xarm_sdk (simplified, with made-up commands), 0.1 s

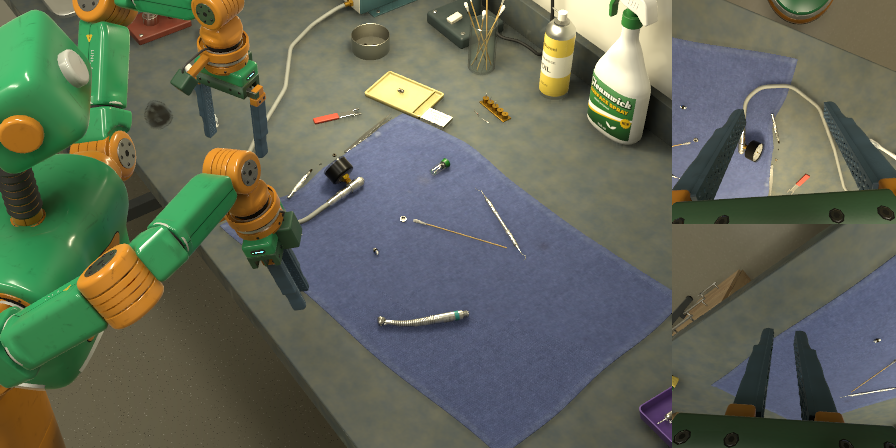R 382 54 114, 28 7 -96, -12 99 3, 20. L 235 280 169, 0 0 -100, -94 33 0, 80. Camera 688 -887 1215, -18 69 -70, 97 22 -4
right.set_servo_cartesian([382.2, 54.2, 114.0, 178.0, 16.6, -173.9])
right.set_gripper_position(217)
left.set_servo_cartesian([234.7, 280.4, 168.6, -180.0, -0.1, -109.4])
left.set_gripper_position(850)

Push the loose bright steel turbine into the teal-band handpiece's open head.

right.set_servo_cartesian([427.2, 77.5, 95.1, 177.9, 25.7, -170.9])
left.set_servo_cartesian([241.9, 280.1, 164.3, -180.0, -0.2, -92.9])
left.set_gripper_position(425)
